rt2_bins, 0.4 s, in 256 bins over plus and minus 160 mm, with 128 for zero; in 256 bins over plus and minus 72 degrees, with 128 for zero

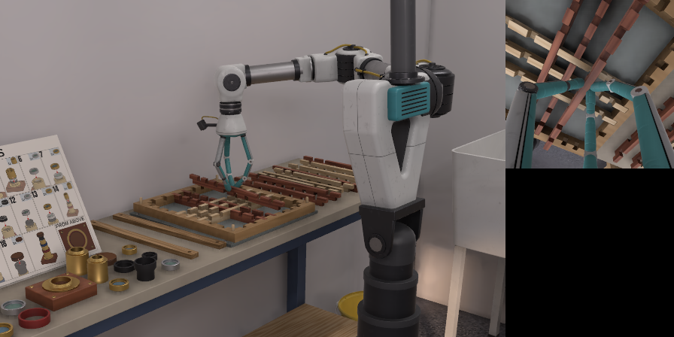R 564 -86 67, -4 0 -100, 1 -100 0, 6, tips 0 -16 199, 4 4 199, -5 4 198. Base. Camera -865 1458 689, 64 -73 -26, -75 -66 0

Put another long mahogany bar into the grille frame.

0 128 127 126 128 132 129 255 128 128 128 128 128 128 128 128 128 128 128 128
